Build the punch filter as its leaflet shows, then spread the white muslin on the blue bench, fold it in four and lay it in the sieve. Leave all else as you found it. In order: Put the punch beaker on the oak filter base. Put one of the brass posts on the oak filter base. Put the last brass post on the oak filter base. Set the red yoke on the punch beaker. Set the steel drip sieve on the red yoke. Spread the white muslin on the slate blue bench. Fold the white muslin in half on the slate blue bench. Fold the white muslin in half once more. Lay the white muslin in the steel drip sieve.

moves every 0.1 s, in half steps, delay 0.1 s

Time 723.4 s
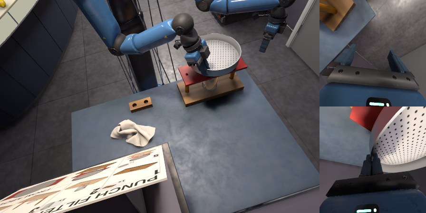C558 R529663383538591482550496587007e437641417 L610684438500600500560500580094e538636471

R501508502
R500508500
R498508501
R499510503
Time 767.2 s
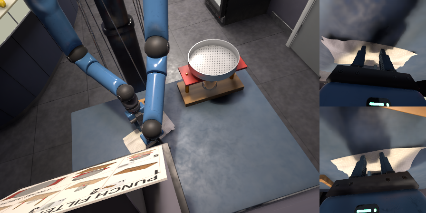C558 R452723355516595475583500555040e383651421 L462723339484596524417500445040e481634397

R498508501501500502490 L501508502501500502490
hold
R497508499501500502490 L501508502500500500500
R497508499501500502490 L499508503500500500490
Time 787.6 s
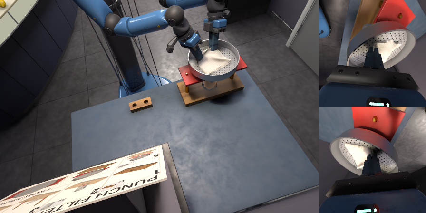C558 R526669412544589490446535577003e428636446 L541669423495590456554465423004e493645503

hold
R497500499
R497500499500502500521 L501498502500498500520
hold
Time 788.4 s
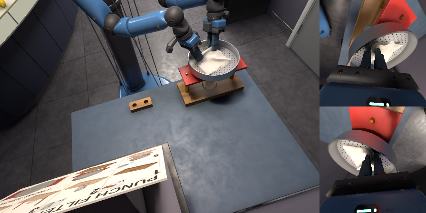C558 R525670412543590490446534577020e428637446 L541670423495590456554466423022e493645503

hold
R498488501 L501488502
R497472499501500502540 L501472502500500500540
R498448492501500502540 L507448501500500500540
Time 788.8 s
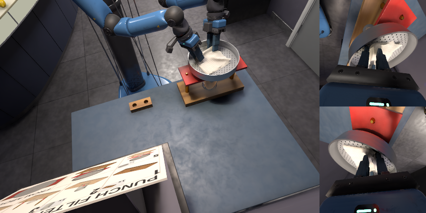C558 R525670412543590490446534577024e428637446 L541670423495590456554466423024e493645503

R497428486500500500540 L514428497500500500540
R494418476496500497540 L524420498497500499540
R487420468494500497540 L535418502494500497540
R481422460490500494500 L544422506489500492540
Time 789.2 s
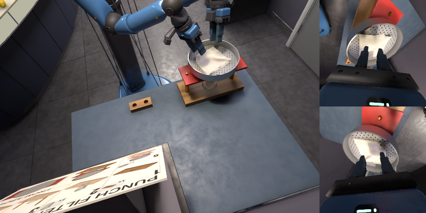C558 R524655409543590489446535577049e431634444 L545655423495589455554465424034e499642499

R477428458486500491500 L548428508488500491500
R479444466488500491500 L541442508489500492500
R485462476492500493500 L527460504492500493500
R493482488495500498500 L514480501
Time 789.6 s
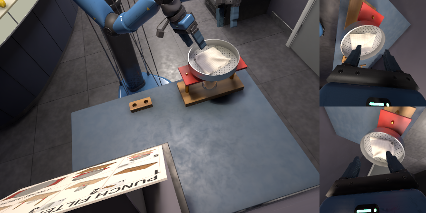C558 R520639400548586482449545573075e431633440 L554639424500586448552456427072e506638496

R499494494
hold
hold
hold
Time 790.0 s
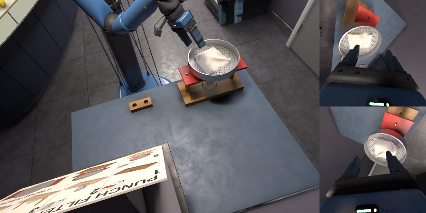C558 R519637398549585480449547572075e432633440 L556637425502585447551453428074e507637496

hold
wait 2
R499498503 L499500503
hold
hold
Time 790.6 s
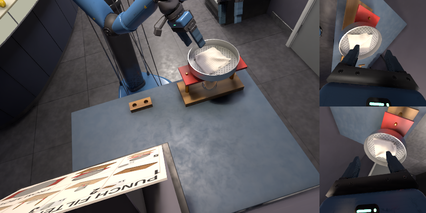C558 R519637399549585480449547572075e432633440 L556637425502585447551453428074e507637496

hold
hold
hold
hold
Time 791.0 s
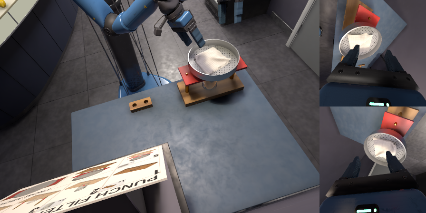C558 R519637399549585480449547572075e432633440 L556637425502585447551453428074e507637496

hold
hold
hold
hold
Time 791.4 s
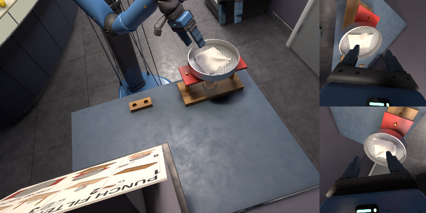C558 R519637399549585480449547572075e432633440 L556637425502585447551453428074e507637496

done
